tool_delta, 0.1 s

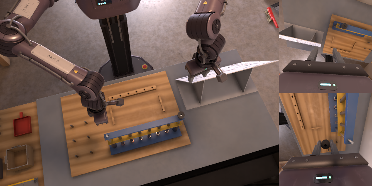R -185 951 292, 0 100 0, 22 0 -98, 29. L 195 805 403, 0 100 0, -92 0 -40, 50. Base. Camera 1216, -3 92 39, 100 3 0

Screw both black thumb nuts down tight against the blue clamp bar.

R500547462500500472471 L511513512499501452500 B500500500
